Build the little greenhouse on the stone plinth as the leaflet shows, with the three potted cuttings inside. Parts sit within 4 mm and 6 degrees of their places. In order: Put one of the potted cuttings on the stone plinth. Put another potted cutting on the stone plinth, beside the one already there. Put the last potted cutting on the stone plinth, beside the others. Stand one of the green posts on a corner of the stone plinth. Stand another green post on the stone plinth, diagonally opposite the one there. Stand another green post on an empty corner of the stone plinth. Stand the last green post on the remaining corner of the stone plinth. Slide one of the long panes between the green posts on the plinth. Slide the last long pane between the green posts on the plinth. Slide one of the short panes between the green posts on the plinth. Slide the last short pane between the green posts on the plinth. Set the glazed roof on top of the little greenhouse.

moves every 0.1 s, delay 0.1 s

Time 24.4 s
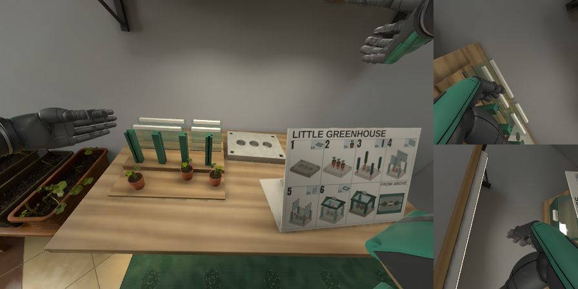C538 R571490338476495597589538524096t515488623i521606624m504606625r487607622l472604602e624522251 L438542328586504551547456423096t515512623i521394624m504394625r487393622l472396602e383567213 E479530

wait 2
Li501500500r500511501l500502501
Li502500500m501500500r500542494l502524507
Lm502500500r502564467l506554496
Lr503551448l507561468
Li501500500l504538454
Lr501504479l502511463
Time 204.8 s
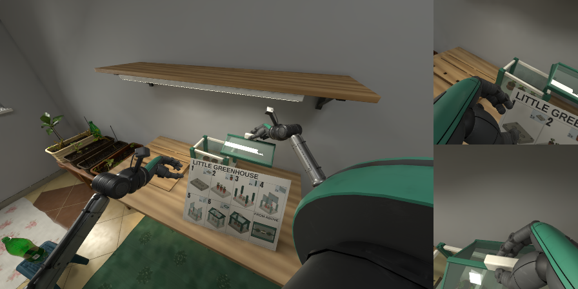C535 R541597406435569532545500589011t514532624i523558625m507559625r490542556l478541551e577594291 L466598345572564527535500406030t515476624i524431625m506431625r490460566l478461560e415594231 E469536

R449501523500501500500
R448501523
R448500523t504515495r500501500l500501500
R449501522
R451503521500501500500
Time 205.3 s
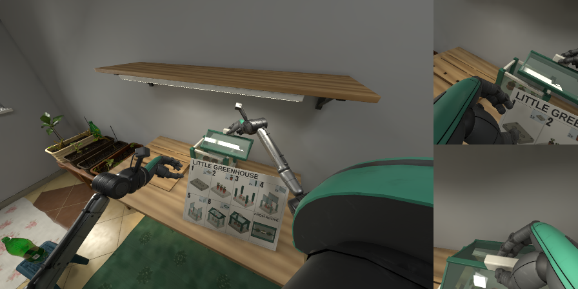C535 R514597419435569533546501589011t515532624i523558625m507559625r490542556l478542551e559591305 L466598345572564527535500406030t515476624i524431625m506431625r490460566l478461560e415594231 E469536

R461508517
R477515510
R491515503501500500500
R498508500
hold
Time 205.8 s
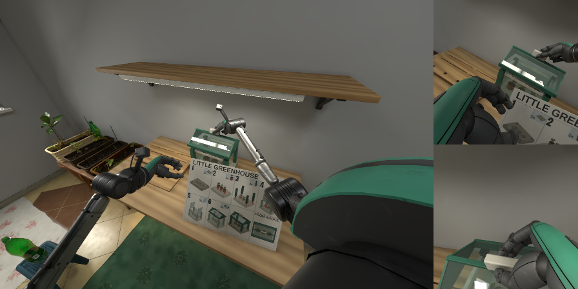C535 R501603426436569533546500589011t515532624i523558625m507559625r490543556l478542551e550589309 L466598345572564527535500406030t515476624i524431625m506431625r490460566l478461560e416594231 E469536

hold
hold
hold
R500499499
hold
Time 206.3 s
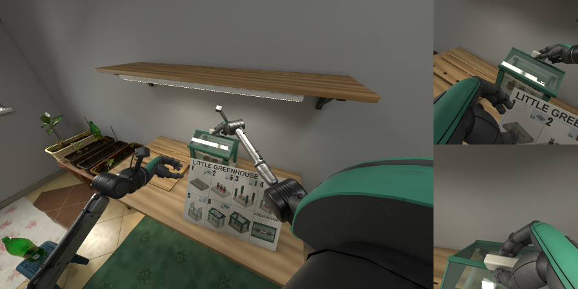C535 R500603426435569534546500589011t515532624i523558625m507559625r490543556l478542551e550590309 L466598345572564527535500406030t515476624i524431625m506431625r490460566l478461560e415594231 E469536

hold
R499501500500502499500
R498504501500503498500
R498505501501503499500
R500505500501502499500
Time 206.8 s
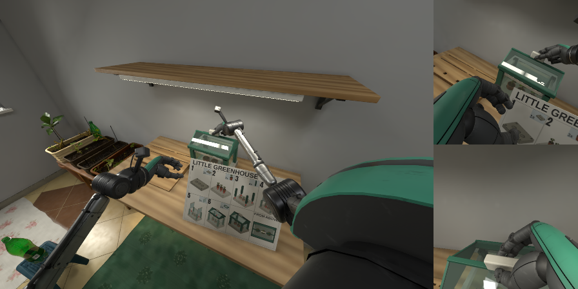C535 R500605426438570535549499587011t515532624i523558625m507559625r490543556l478542551e548590309 L466598345572564527535500406030t515476624i524431625m506431625r490460566l478461560e415594231 E469536

R501504499
hold
hold
hold
R500502500
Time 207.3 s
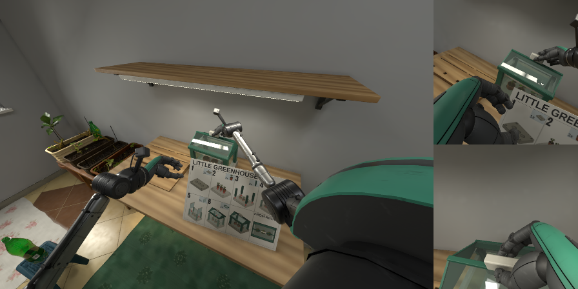C535 R500606426438570537550499587011t515532624i523558625m507559625r490543556l478542551e548590308 L466598345572564527535500406030t515476624i524431625m506431625r490460566l478461560e415594231 E469536

R500506500
R500507499
R500506499
R500503499501500500500
hold
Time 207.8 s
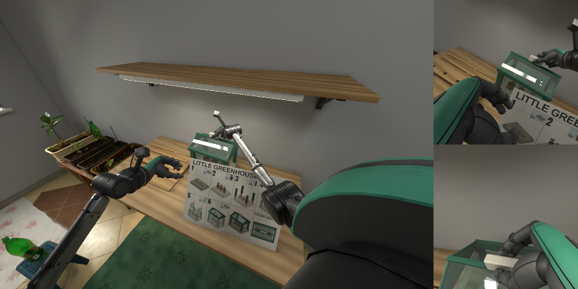C535 R500610426438570537550498587011t515532624i523558625m507559625r490543556l478542551e547591308 L466598345572564527535500406030t515476624i524431625m506431625r490460566l478461560e415594231 E469536

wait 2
Rt501507498i499496499m500496498
Rt499500500i500499500m500499500
R501498499t500499500i500501500m500501500
R502496499t500499500i500502500m500502500
R506489496t501499500i500502500m500503500
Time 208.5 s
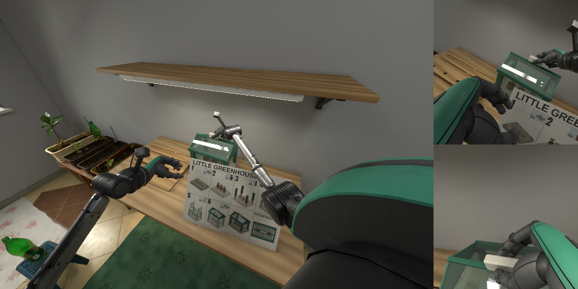C535 R500609426438570537550498587015t515530624i524560626m507560626r490543556l478542551e548591308 L466598345572564527535500406030t515476624i524431625m506431625r490460566l478461560e415594232 E469536

R512482492t501498500i500503500m500503500e515501498
R522480485t500492500i500510500m500509500r500499502l501498502
R530481480t500486500i500515500m500514500r500498506l500499502
R538487474t499483500i500518500m500517500r500499505l501498506
R542492470t500481500i500518500m500518500r500499503l500500504
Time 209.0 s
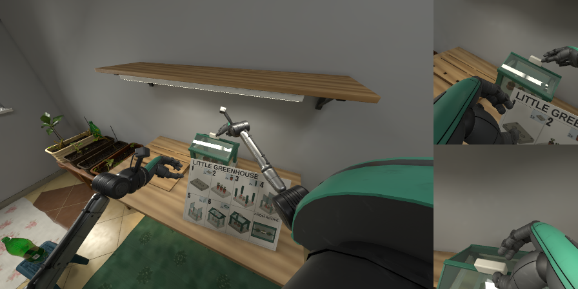C535 R510601419439569538550497587037t515520624i524572626m507572626r490541560l478541553e560594302 L466598345572564527535500406030t515476624i524431625m506431625r490460566l478461560e415594232 E469536

R544494468t500483500i500516500m500517500r500500502l500499502
R544494468t500490500r500500502l500500502
R542495469r500500503
R539495472
R532496478r500500502l500500502
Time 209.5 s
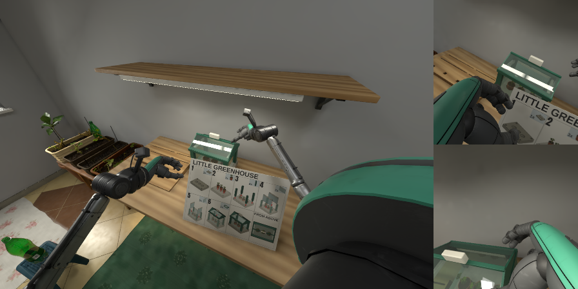C535 R532597403439569538550497587075t515502624i524591626m507592626r490541564l478540558e577597286 L466598345572564527535500406030t515476624i524431625m506431625r490460566l478461560e415594232 E469536

R523497484
R512499492r500499501l501500501
R504500497l501499501
hold
hold
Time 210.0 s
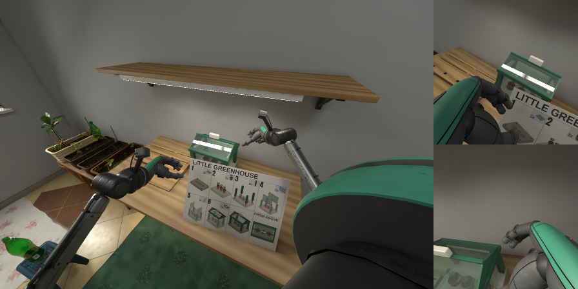C535 R540596397439570537550497587075t515502624i524591626m507592626r490540566l479539560e580597281 L466598345572564527535500406030t515476624i524431625m506431625r490460566l478461560e415594232 E469536

hold
hold
hold
hold
hold
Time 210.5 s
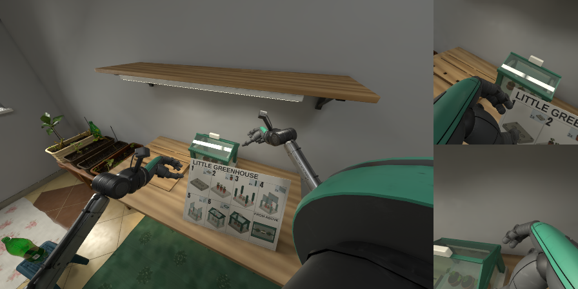C535 R540596397439570537550498587075t515502624i524591626m507592626r490540566l479539560e580597281 L466598345572564527535500406030t515476624i524431625m506431625r490460566l478461560e415594232 E469536

hold
hold
hold
hold
hold
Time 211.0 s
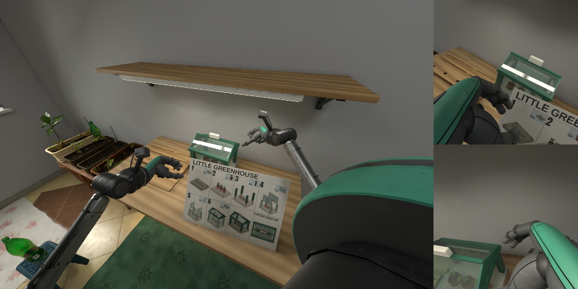C535 R540596397439570537550498587075t515502624i524591626m507592626r490540566l479539560e580597281 L466598345572564527535500406030t515476624i524431625m506431625r490460566l478461560e415594232 E469536

done
